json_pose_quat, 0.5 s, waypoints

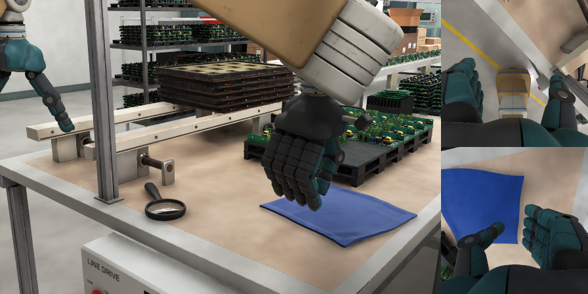R 413 -616 79, 0 2 -100, -57 82 1, 42, tips 0 -36 180, 43 32 183, 14 32 183, -14 32 183, -43 32 183. L 616 -25 165, 0 0 -100, 0 -100 0, 156, tips 0 97 180, 43 -93 183, 14 -93 183, -14 -93 183, -43 -93 183. Camera -395 -387 395, 96 -7 -28, -7 -100 0
{"right": {"position": [0.413, -0.616, 0.079], "rotation": [0.003, -0.296, 0.955, 0.008], "gripper": 0.042, "thumb": [0.000, -0.036, 0.180], "index": [0.043, 0.032, 0.183], "middle": [0.014, 0.032, 0.183], "ring": [-0.014, 0.032, 0.183], "little": [-0.043, 0.032, 0.183]}, "left": {"position": [0.616, -0.025, 0.165], "rotation": [0.001, -1.000, -0.001, 0.001], "gripper": 0.156, "thumb": [0.000, 0.097, 0.180], "index": [0.043, -0.093, 0.183], "middle": [0.014, -0.093, 0.183], "ring": [-0.014, -0.093, 0.183], "little": [-0.043, -0.093, 0.183]}}

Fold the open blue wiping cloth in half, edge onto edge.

{"right": {"position": [0.414, -0.609, 0.031], "rotation": [0.000, -0.289, 0.957, 0.008]}, "left": {"position": [0.616, -0.025, 0.164]}}
